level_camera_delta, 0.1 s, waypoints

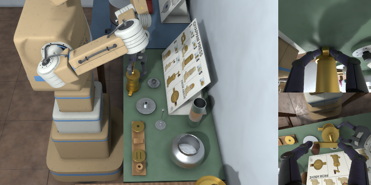R -3 1024 911, 0 100 0, 19 0 98, 66, tips 0 -40 146, 0 42 146. L 12 1201 989, -13 86 -50, 97 0 -25, 21, tips 0 21 146, 0 -17 146. Base. Camera 1219, 2 80 59, 100 -3 0

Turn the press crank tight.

R500480500500498500527t500485500i500513500 L500490505500500500538t500518500i500480501 B500500500
